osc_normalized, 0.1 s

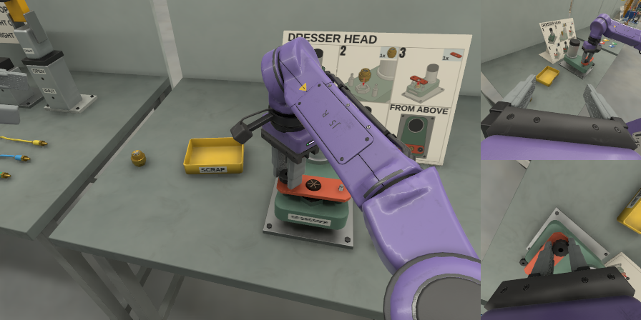R 482 -361 983, 0 0 -100, 72 70 0, 30. L 427 70 1171, 48 -79 -38, -87 -50 -5, 94. Base. Camera 71 -366 1391, 73 16 -67, 16 -98 -7

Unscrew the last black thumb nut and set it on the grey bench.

[0.001, -0.003, 0.003, 0.001, 0.000, -0.347, 0.06, 0.000, 0.000, 0.000, 0.000, 0.000, 0.000, -1.00, 0.000, 0.000, 0.000]
